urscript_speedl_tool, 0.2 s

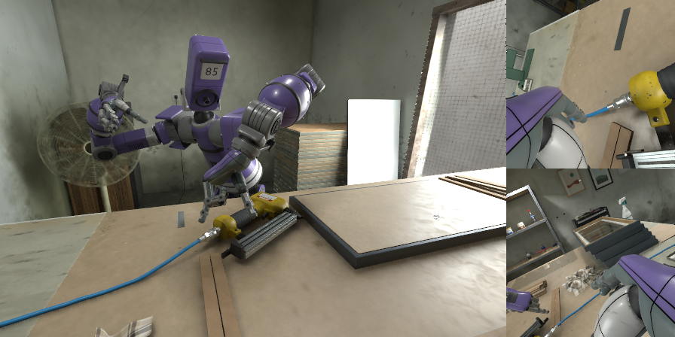R -382 76 750, 80 54 -27, -30 -4 -95, 96, tips 15 -12 123, 21 106 124, 4 106 125, -13 107 122. L -57 248 466, 10 88 -47, 96 -21 -18, 72, tips 15 12 123, 16 -106 124, 6 -43 74, -10 -40 66. Camera 359, 0 29 96, 100 0 0

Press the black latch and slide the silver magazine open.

speedl(in_tool([0.000, 0.000, 0.000, 0.00, 0.00, 0.00]), a=5) # right
rq_move(0) # right
set_thumb([0.000, 0.000, 0.000]) # right
set_index([0.000, 0.000, 0.000]) # right
set_middle([0.000, 0.000, 0.000]) # right
set_ring([0.000, 0.000, 0.000]) # right
speedl(in_tool([0.009, 0.008, 0.013, -0.03, 0.04, 0.10]), a=5) # left
rq_move(65) # left
set_thumb([0.000, 0.000, 0.000]) # left
set_index([0.000, 0.000, 0.000]) # left
set_middle([0.000, 0.000, 0.000]) # left
set_ring([0.000, 0.000, 0.000]) # left
